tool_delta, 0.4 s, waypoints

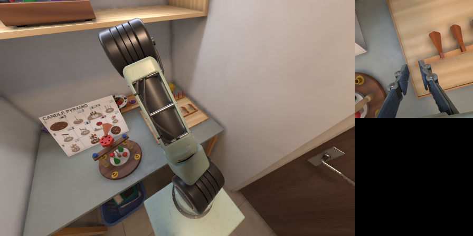R -177 627 568, -14 96 24, 87 0 49, 26. Base. Camera 790, 0 74 67, 100 0 0

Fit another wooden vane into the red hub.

R497595571501498495500
